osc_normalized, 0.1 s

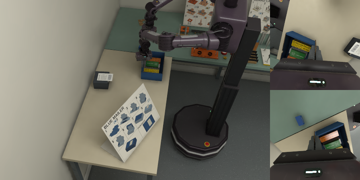R 579 -198 1000, 2 0 -100, -97 26 -2, 2. L 543 114 1001, 2 0 -100, 88 47 2, 2. Base. Camera 216 1504 2382, 18 -63 -76, -96 -27 0

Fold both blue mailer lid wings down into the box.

[-0.058, 0.014, -0.003, 0.025, -0.045, -0.249, 1.00, -0.055, -0.035, -0.007, -0.008, -0.037, 0.255, 0.99, 0.000, 0.000, 0.000]
